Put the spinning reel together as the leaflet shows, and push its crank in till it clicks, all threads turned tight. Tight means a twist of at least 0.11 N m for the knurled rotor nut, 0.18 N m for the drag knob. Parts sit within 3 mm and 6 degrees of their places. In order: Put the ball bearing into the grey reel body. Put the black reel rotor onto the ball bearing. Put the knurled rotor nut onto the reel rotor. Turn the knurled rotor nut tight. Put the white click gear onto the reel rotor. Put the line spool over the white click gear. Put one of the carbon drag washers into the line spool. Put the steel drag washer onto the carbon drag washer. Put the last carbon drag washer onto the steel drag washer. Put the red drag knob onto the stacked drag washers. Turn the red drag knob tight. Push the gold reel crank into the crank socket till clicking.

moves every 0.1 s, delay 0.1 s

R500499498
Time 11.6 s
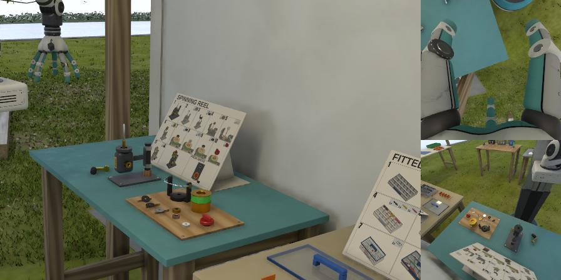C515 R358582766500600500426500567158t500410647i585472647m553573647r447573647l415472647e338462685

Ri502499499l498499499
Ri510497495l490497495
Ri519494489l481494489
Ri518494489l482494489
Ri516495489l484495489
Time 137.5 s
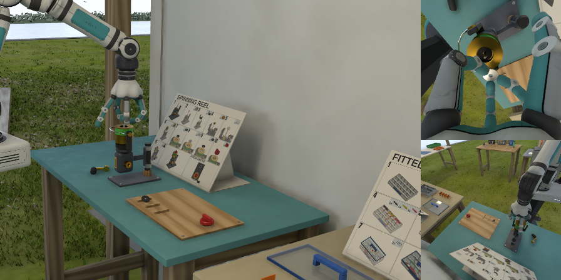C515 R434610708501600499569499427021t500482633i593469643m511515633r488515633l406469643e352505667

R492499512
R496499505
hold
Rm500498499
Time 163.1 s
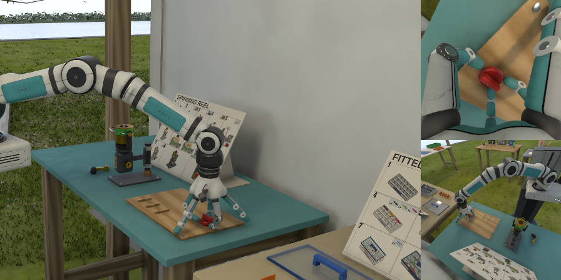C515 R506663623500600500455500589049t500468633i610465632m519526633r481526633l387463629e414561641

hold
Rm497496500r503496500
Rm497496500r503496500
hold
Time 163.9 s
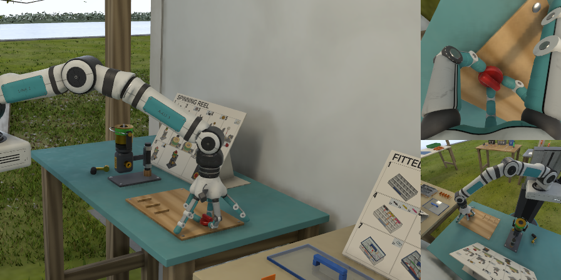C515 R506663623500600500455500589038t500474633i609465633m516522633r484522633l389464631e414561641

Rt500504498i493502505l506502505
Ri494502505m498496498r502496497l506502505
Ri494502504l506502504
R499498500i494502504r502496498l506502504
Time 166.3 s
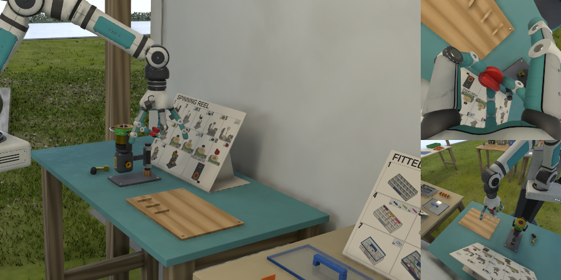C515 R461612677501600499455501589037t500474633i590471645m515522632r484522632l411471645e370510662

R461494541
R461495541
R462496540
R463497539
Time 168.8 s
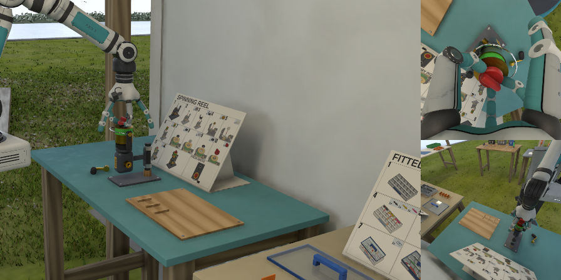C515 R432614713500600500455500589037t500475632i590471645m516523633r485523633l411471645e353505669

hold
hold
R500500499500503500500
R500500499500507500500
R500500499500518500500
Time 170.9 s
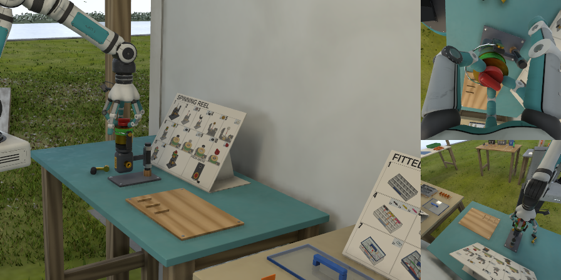C515 R432614713500600500600500500040t500473633i590471645m517523633r485524633l411471645e353505669

R500491499500481500500t500497500m502503500r498503500
R500491499500481500500t500493502i508497496m504505503r496505503l492498496
R500491499500481500500t500491506i513495492m505507507r494507507l487496492
R499491499500481500500t500491510i513495492m505506509r493508511l482494488
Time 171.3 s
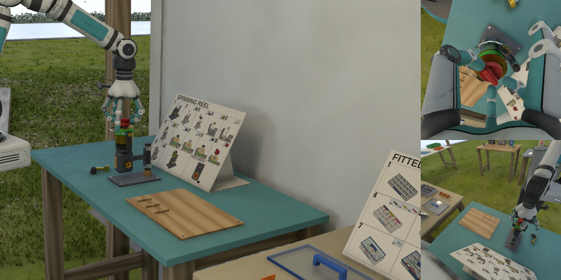C515 R432611713500600500596500527046t500470633i591471645m518525634r483526634l410470645e352505668

R498492499500482500500t500490511i511496492m504506509r492508511l486496490
R494493497500489500500i510497492m504506507l489496491
R489495494i508497493l493498495
R488497491i507498494
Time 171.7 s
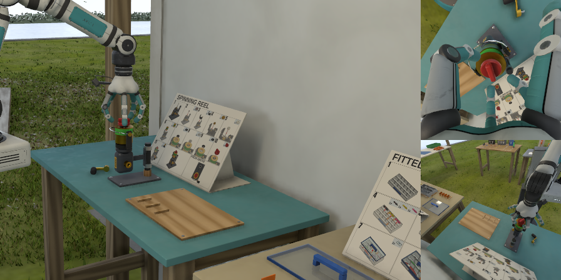C515 R431608713500600500587500549070t500458646i606465635m525534644r474536646l392465633e350504667

R491499490l498499498
R495500491t500499500l499500499
R498499494
R499499496t500499500
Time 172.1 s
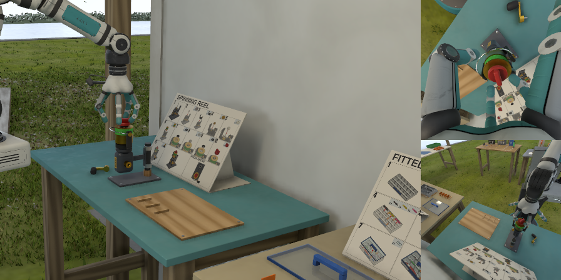C515 R427607710500600500587500549073t500456646i613463629m526536646r473536647l388463630e346503665

hold
hold
hold
R509500496
R517500491
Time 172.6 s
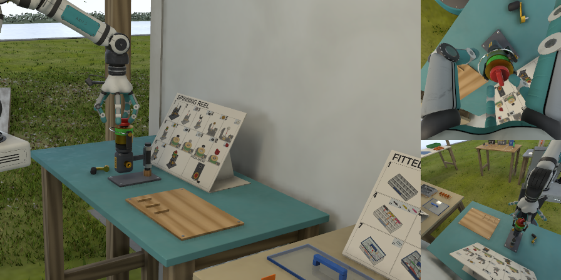C515 R427607709500600500587500549074t500455646i613463629m526536646r473536647l387464629e345503664

R517500484
R510499480500499500500
R499499478
R490499479
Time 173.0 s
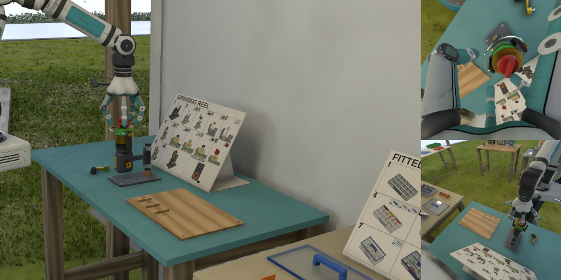C515 R432607703500600500587500549075t500455646i613463629m529537647r473536647l387464629e348503664

R483499485
R479499493m497497499
R479500504m498495499
R482500512
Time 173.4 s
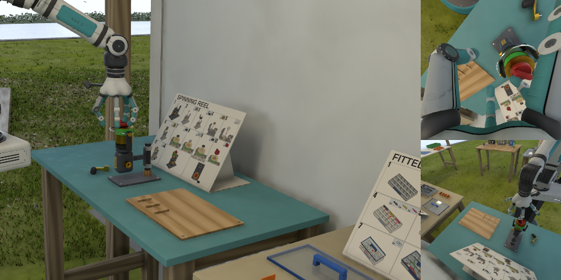C515 R426607698500600500587500549076t500455646i613463629m526540647r473536647l387464629e341502661

R490500519m502496500
R499500522500499501500m504498501
R510501519m505500501
R518501514m505502502
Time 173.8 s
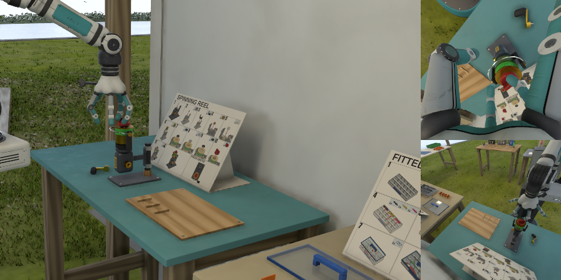C515 R422607704501600500587500549071t500455646i613463629m522533645r473536647l387464629e341502662

R522500504m505504502
R522500494m503506502
R517499485m502506501
R510499479500499499500
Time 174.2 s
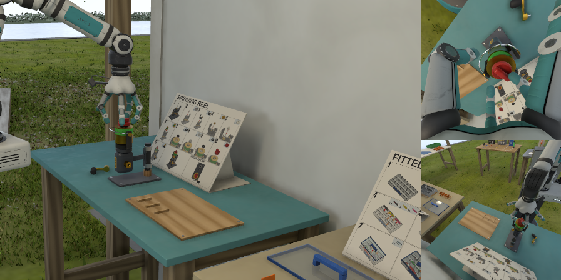C515 R430607707499600500587501550073t500455646i613463629m530533647r473536647l387464629e348504665

R499499477m498503500
R490499479m496502499
R483499486m494500499
R479500493m493497499
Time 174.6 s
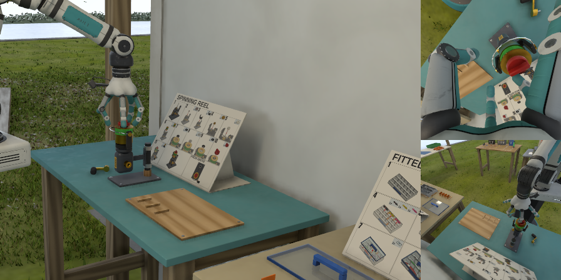C515 R432607700500600500586500551078t500455646i613463629m532540648r473536647l387464629e345503663

R478500504m495494499
R482500512m497492499
R490500519500499501500m499494499
R499500522m502497500
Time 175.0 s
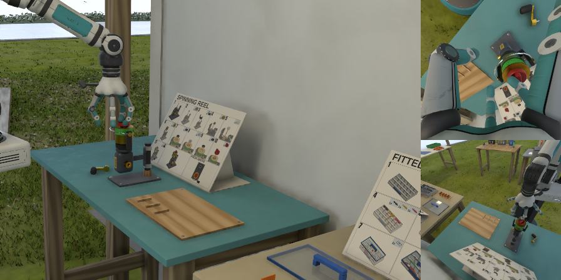C515 R423607700501600500586499550073t500455646i613463629m521538646r473536647l387464629e339502660

R509501520m505500501
R517501514m507502502
R522500504m508504502
R523500495m506506502
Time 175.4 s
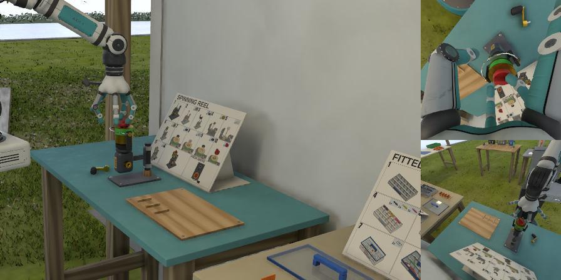C515 R426608708500600500586500551070t500455646i613463629m523531645r473536647l387464629e345503664

R517500485m503507501
R510499479m501505501
R499499477500499499500m498503500
R490499479m496501500
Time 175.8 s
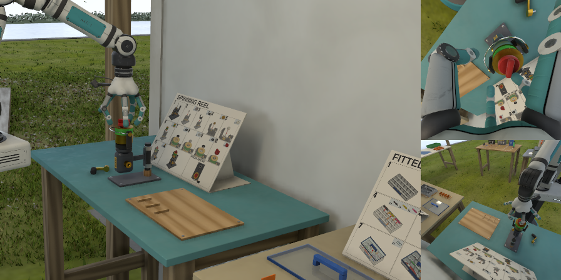C515 R433608703500600500586500551077t500455646i613463629m532537647r473536647l387464629e348504664

R483499486m494499499
R479499494m494496499
R479500504m495494499
R482500512m497492499
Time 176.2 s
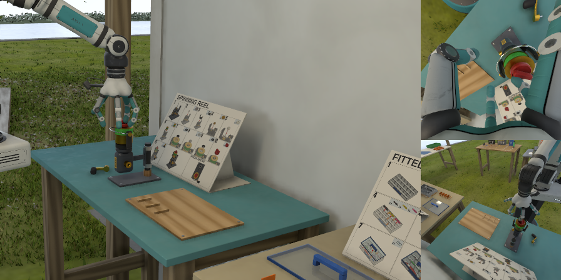C515 R427608698501600500586499552078t500455646i613463629m527543647r473536647l387464629e341502661

R490500519500499501500m500495500
R499500522
R509501519m505500501
R517501514m507502501
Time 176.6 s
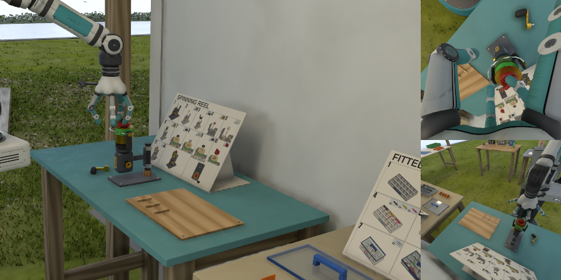C515 R423607705500600500585500552070t500455646i613463629m520533645r473536647l387464629e341502662

R522501504m507503502
R523500494m505505502
R517499485m503507501
R510499479m501505500
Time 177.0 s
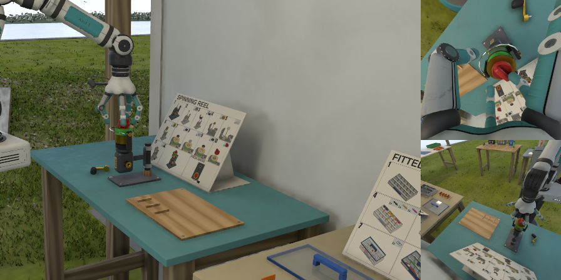C515 R431608707500600500585500553073t500455646i613463629m529532647r473536647l387464629e348504665

R499499478m499503500
R490499479500499499500m496501500
R483499485m494499500
R479500493m493496499
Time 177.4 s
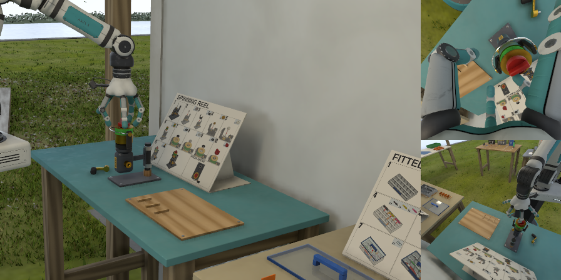C515 R431608699500600500585500553079t500455646i613463629m532541648r473536647l387464629e345503663

R479500505m494493499
R483499512500499501500t500501499m501496499r502498498
R491494512500495501500t500505495m503496500r504495494
R499490509500491501500t500508492m503496498r506493490
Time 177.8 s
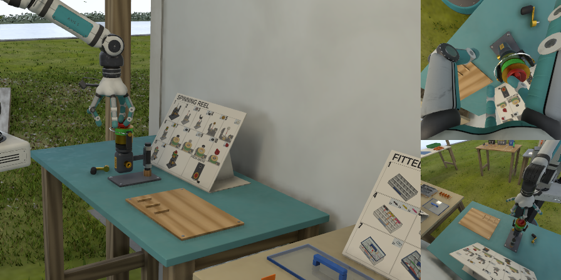C515 R424608699501600500585499553074t500455646i613463629m522539646r473536647l387464629e340502661

R507491511500486500500t500510489m499494494r506492488
R512496516500482500500t500506493m495492490r502497494
R514499518500481500500t500503496m495492489r502497495
R514500518500481500500m498497494
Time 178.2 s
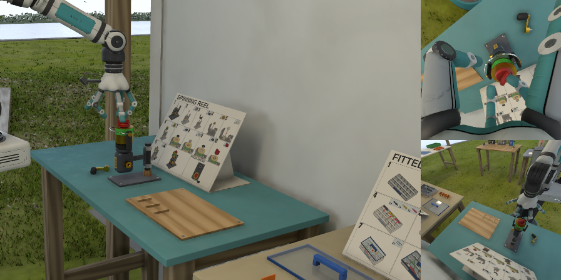C515 R425605705500600500573500569054t500466635i613463629m522530640r480527635l387464629e342502662

R512503516500481500500m498498496
R510508514500481500500t500501498
R506515508500481500500t500502500m500499500
R502520502501482500500t500501501i498500502m499497498r502497499l503501502
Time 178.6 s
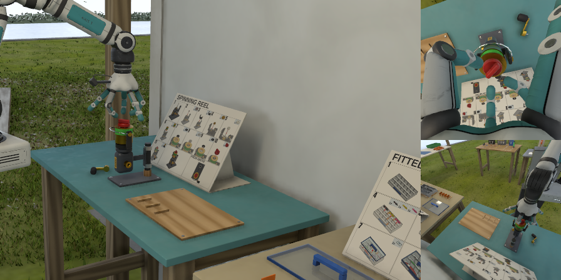C515 R431606712500600499551501586049t500467634i613463629m519526633r481526632l387464629e350504667

R500518499501486500500t500501499i499500500m500500499r500499500l500499500
R500513498500491499500t500501499m499499499r501499500l500500501
R499507499500496499500t500500499i501500499m500501501r499501501l498499499
R499502499i504499496
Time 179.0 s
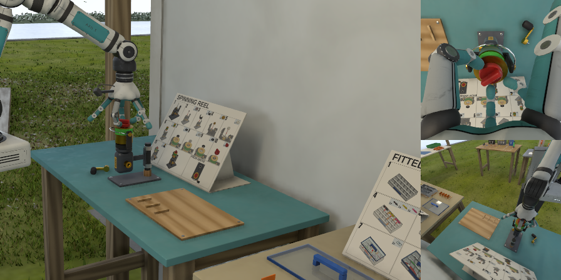C515 R432614713500600500531500595046t500469633i610464632m518525632r482524632l387463629e353505669

Ri504499496
Rr500501500
Rt500501500m499498500r501498500
Rt500504500i503499497m497495500r503496500
Rt500508500
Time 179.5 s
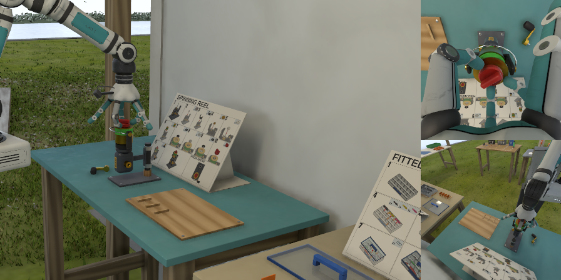C515 R432615713500600500531500595045t500469633i610464632m518525633r482524633l387463629e353505669

Rt500509500m497496500r503496500
Rt500502499m499499499
Rt500505496i502499498m497496497r503496497l502501502
Rt500510492i499500501m494492493r506492493l505502505
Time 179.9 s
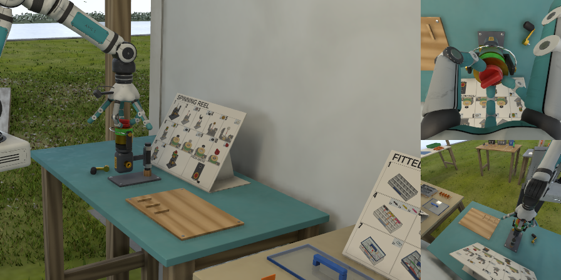C515 R432614713500600500531500595038t500474634i610464632m516522634r484522634l387463629e353505669

Rt500514491i496501504m492489492r508489492l506502505
Ri494502505r507490493l506502505
R500499499500503500500i493502505l506502505
R500499499500508500500i494502505l506502505
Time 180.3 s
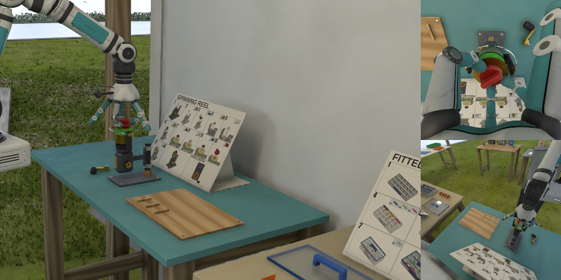C515 R432615713500600500531500595036t500474633i605466636m516521632r485521632l394465635e353505669

R500499499500520500500i494502504l506502505
R500499499501532500500i494502504l505502504
R500499499501542500500
R500499499500549500500i496501502
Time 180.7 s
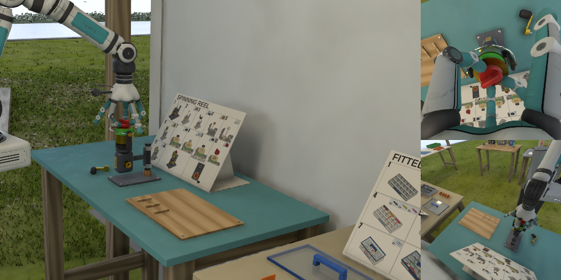C515 R432615713500600500562500578036t500474633i598468641m516521632r485521632l400468640e353505669

R500499500500553500500
R500499499500554500500t500513491i497501501m492491493
R500499499501553500500i497502502
R500499499500553500500i496502502
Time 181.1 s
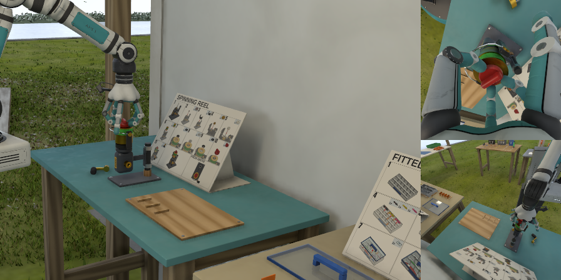C515 R432615713500600500599500513036t500474633i594469643m516521632r485521632l401468640e353505669

R500499499500554500500
R500499499500554499500
R500500499500551499500i498500501m491492493r505490494
R500500499500546500500
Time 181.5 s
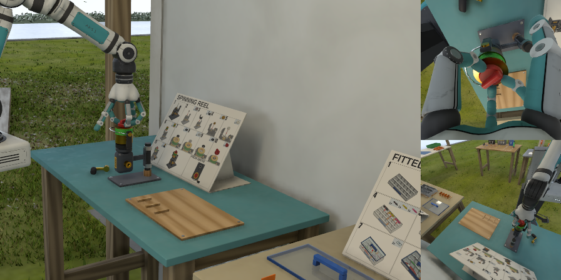C515 R432614713500600500580500439035t500475632i590471645m517520632r487522632l401468641e353505669

R500500499500540500500
R500500499500534500500m490493494r502488494
R500501499500530500500
R500501499500529500500
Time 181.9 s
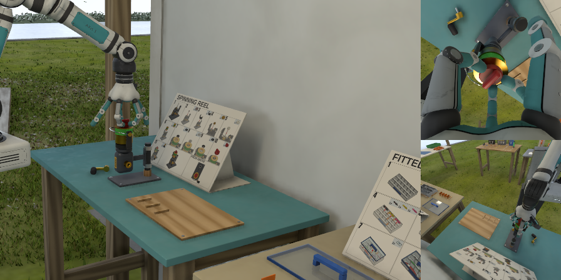C515 R432614713500600500536500407036t500475632i589471645m517520632r488523632l401468641e353505669

R500501499500525500500
R500499499500495500500m489493494r501487494
hold
hold
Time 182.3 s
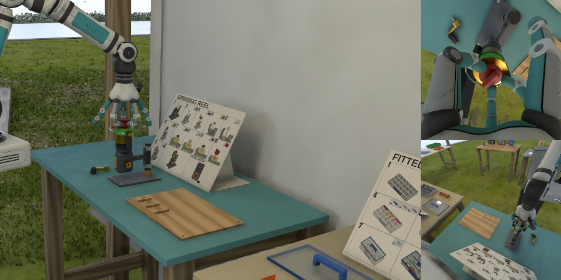C515 R432614713500600499520500402035t500475632i589471645m516520632r486522632l401468641e353505669

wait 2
Rt500510494m494494495r504491495
Rt500503498m498498498r501497498
Rt500499500m500501500r499500500
hold
R499500499t500499500m501501500r499501500
Rt500498500m501501500
Rt500496500m502503500r498503500
Rt500496500m502504500r497504500
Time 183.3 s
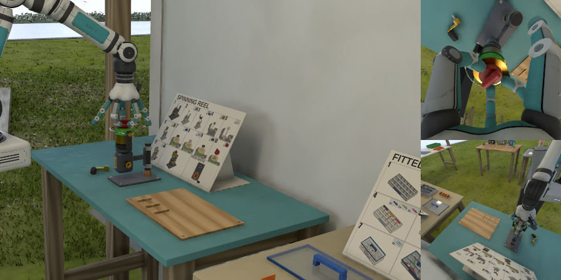C515 R432614713500600499526500403038t500473632i589471645m516521632r484522632l401468641e353505669

Rm502504500r498503500
Ri508498496m501502500r500501500l496498497
Rt500497502i513496492m502502502r499502502l494498496
R500494499t500496503i517495489m503503504r498503504l490496491
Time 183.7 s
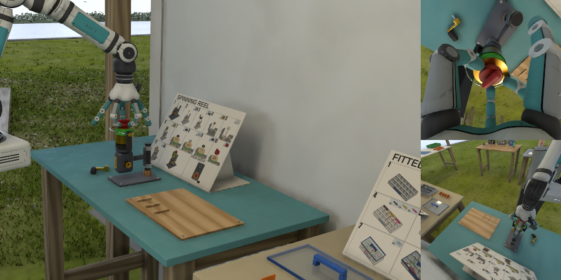C515 R432614713500600499526500403046t500469632i591470645m518525632r481525632l400468640e353505669

R500489499i515495489l492497493
R500484499i511497492l494498495
R499483499i507498494
R499485499
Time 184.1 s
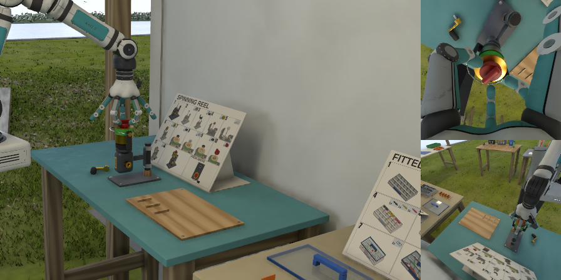C515 R432611713500600499526500403053t500466635i609465633m520528636r480528636l394465635e352505668

R500490499l496499497
R500495499t500500501i503499497l496499497
Rl496499496
Rl497499497
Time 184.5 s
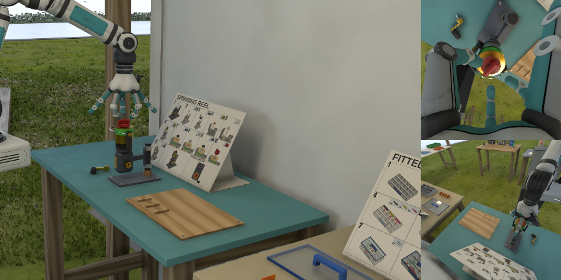C515 R432606713500600499526500403053t500465636i610464632m521528636r480528636l390464632e350504667

Rl497499497
Rt500499500i502499498
Rt500493505i498500502m504506505r496506505l501500500
Rt500475511i489503508m514520511r486520511l510503507
Rt500458511i480507514m525535511r475535511l519506512
Rt500456505i477508514m525534506r475534506l520507512
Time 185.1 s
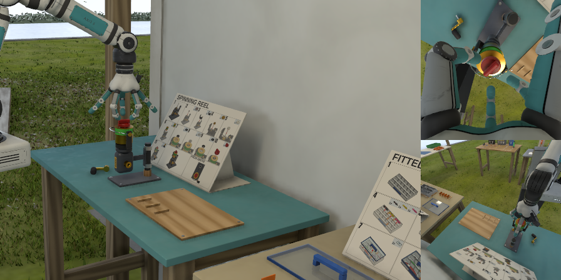C515 R432606713500600499526500403070t500456642i609464633m525535642r475535642l394465635e350504667

Rm519526500r481526500l515505507
Rt500485497m510514497r490513497
Rt500494498m504506498
Rr498502499
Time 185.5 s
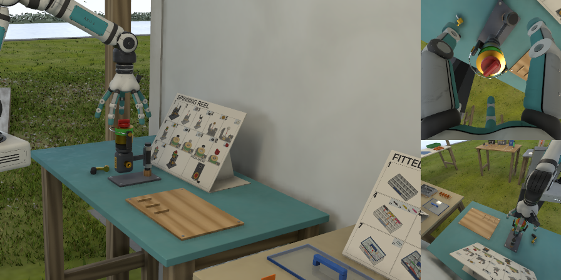C515 R432606713500600499526500403156t500414648i588472646m550569648r450569648l413472646e350504667

Rt500499500
R500498499t500505500i498501500m499499500r501498500l501500500
R498491500t500509500i494502500m497496500r504495500l505501500
R494485501500498500500t500511500i492502500m495493500r506493500l508502500
